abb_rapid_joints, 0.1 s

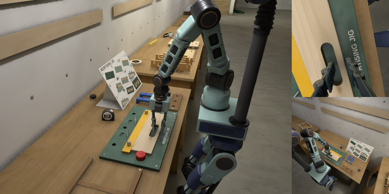R joints -65 27 -46 144 51 24 65, 295 110 898, 2 0 -100, -100 0 -2, 30. Torso joints 401. Base. Camera 92 1099 1615, 24 -85 -47, -96 -28 2
MoveAbsJ [-65.3,26.6,-45.5,144.3,50.8,23.6,64.8], vmax, fine, tool0;
g_MoveTo 29.6;
Set_torso [401.3];
Set_base [0.0,0.0,0.0];

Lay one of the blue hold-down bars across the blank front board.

MoveAbsJ [-71.1,22.6,-54.0,144.0,41.4,27.4,69.6], vmax, fine, tool0;
g_MoveTo 51.1;
Set_base [-0.2,0.0,0.0];
